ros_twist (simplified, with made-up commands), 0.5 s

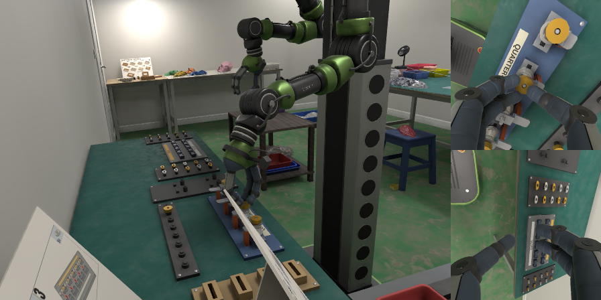R 223 -199 249, 47 7 -88, 87 12 48, 26, tips 0 -22 145, 12 21 147, -12 21 147. L 440 315 74, -1 0 -100, 93 36 -1, 7, tips 0 10 142, 12 -15 146, -12 -12 145. Base. Camera 706 1007 450, -30 -90 -31, -94 33 -6

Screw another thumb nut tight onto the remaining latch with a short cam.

right_twist: {linear: {x: 0.000, y: 0.000, z: 0.000}, angular: {x: 0.00, y: 0.00, z: 0.00}}
right_gripper: {position: 0.026}
right_thumb: {thumb_x: 0.000, thumb_y: 0.000, thumb_z: 0.000}
right_index: {index_x: 0.000, index_y: 0.000, index_z: 0.000}
right_middle: {middle_x: 0.000, middle_y: 0.000, middle_z: 0.000}
left_twist: {linear: {x: 0.001, y: -0.001, z: 0.006}, angular: {x: 0.00, y: -0.01, z: 0.02}}
left_gripper: {position: 0.000}
left_thumb: {thumb_x: 0.000, thumb_y: 0.000, thumb_z: 0.000}
left_index: {index_x: 0.000, index_y: 0.000, index_z: 0.000}
left_middle: {middle_x: 0.000, middle_y: 0.000, middle_z: 0.000}
cmd_vel: {linear: {x: 0.000, y: 0.000}, angular: {z: 0.000}}
